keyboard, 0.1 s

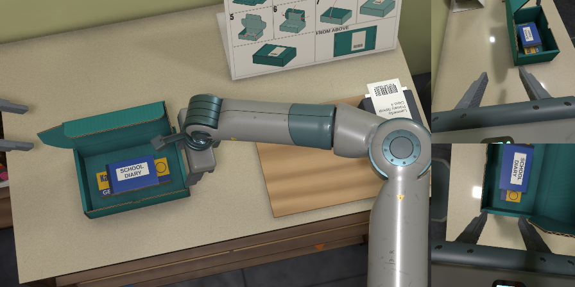R -60 1242 370, -17 98 -4, -23 0 97, 74. L -406 1176 429, 63 76 15, 23 0 -97, 75. Base. Camera 1324, 0 95 32, 100 0 0

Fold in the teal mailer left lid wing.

L> d11 f1 s6
